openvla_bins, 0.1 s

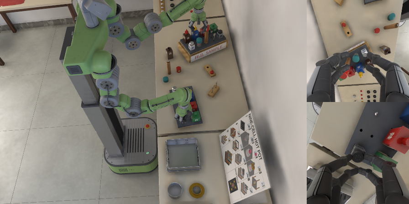R 192 103 1772, 11 57 82, 80 -54 27, 25, tips 18 -20 146, 18 22 146, -18 6 142, -18 -5 141. L 295 -477 1882, 11 57 82, -99 -1 15, 42, tips 18 29 147, 18 -29 147, -18 -29 147, -18 29 147. Base. Camera 1612, -11 -57 -82

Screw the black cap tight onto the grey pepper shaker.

125 129 128 132 151 162 21 128 128 128 128 128 128 128 128 128 128 128 128 128 128 128 128 128 128 86 128 128 128 128 128 128 128 128 128 128 128 128 128 128 128
